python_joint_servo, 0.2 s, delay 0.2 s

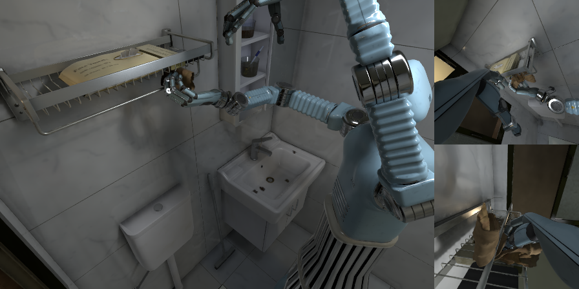R joints 80 58 -59 95 -35 -30 -15, 682 -94 1638, 54 -30 79, 56 83 -7, 0, tips 16 80 126, 26 97 128, 7 95 129, -11 90 122, -28 93 106. L joints 152 26 -74 32 -88 105 -140, 429 -59 1767, 0 0 -100, -100 0 0, 108, tips 16 -23 126, 25 -155 127, 7 -155 127, -11 -156 122, -28 -156 103. Torso joints 616. Camera 434 628 1933, 12 -79 -60, -99 -13 -3
right.servo_j([1.388, 1.016, -1.025, 1.660, -0.609, -0.520, -0.267])
right.gripper.move(0.000)
right.move_thumb(0.016, 0.080, 0.126)
right.move_index(0.026, 0.097, 0.128)
right.move_middle(0.007, 0.095, 0.129)
right.move_ring(-0.011, 0.090, 0.122)
right.move_little(-0.028, 0.093, 0.106)
left.servo_j([2.661, 0.448, -1.294, 0.564, -1.529, 1.834, -2.436])
left.gripper.move(0.108)
left.move_thumb(0.016, -0.023, 0.126)
left.move_index(0.025, -0.155, 0.127)
left.move_middle(0.007, -0.155, 0.127)
left.move_ring(-0.011, -0.156, 0.122)
left.move_little(-0.028, -0.156, 0.103)
torso.move(0.616)

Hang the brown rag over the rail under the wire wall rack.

right.servo_j([1.383, 1.016, -1.023, 1.663, -0.615, -0.521, -0.265])
right.move_thumb(0.017, 0.089, 0.123)
right.move_index(0.024, 0.092, 0.126)
right.move_middle(0.006, 0.090, 0.126)
right.move_ring(-0.011, 0.092, 0.123)
right.move_little(-0.028, 0.095, 0.107)
left.servo_j([2.661, 0.449, -1.294, 0.565, -1.529, 1.835, -2.436])
